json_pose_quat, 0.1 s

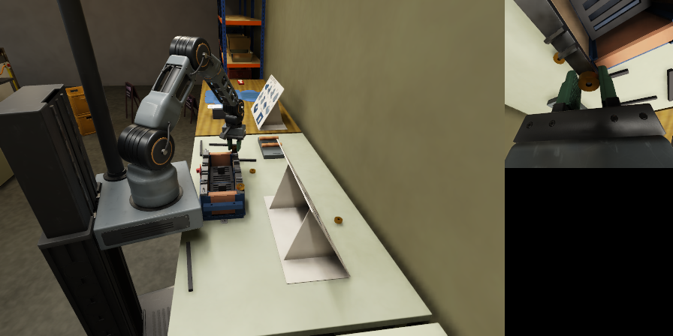R 410 322 139, 0 0 -100, -84 54 0, 29. Base. Camera 97 -736 682, 30 80 -51, 94 -35 2
{"arm": {"position": [0.410, 0.322, 0.139], "rotation": [0.002, -0.480, 0.877, -0.001], "gripper": 0.029}, "base": [0.000, 0.000, 0.000]}

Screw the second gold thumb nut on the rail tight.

{"arm": {"position": [0.410, 0.322, 0.140], "rotation": [0.002, -0.482, 0.876, -0.001], "gripper": 0.044}}
